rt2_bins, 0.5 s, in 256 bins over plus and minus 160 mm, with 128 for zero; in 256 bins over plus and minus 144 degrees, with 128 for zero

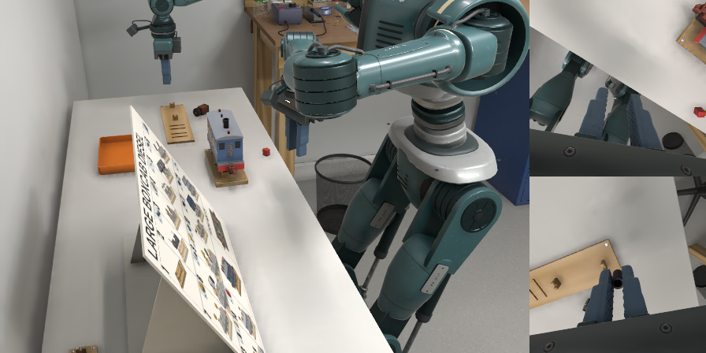R 514 -497 934, 0 0 -100, -16 -99 0, 12. L 294 28 953, 0 0 -100, 34 -94 0, 24. Base. Camera 610 1044 1485, -21 -84 -49, -97 24 0

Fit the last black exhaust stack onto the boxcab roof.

0 105 221 151 128 128 156 254 128 128 128 128 128 128 200 128 128 128
